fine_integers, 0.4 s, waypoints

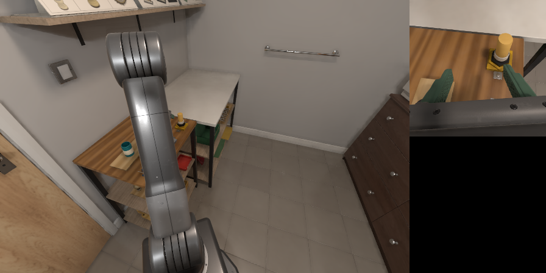R 704 -52 138, 69 -31 -65, -41 -91 1, 77. Base. Camera -88 -26 648, 72 -24 -66, -31 -95 0
70381,-5176,13755,26412,-5586,12164,7709,0,0,0

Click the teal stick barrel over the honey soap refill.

62644,6947,13335,27441,-3087,12695,7708,-2,3,1
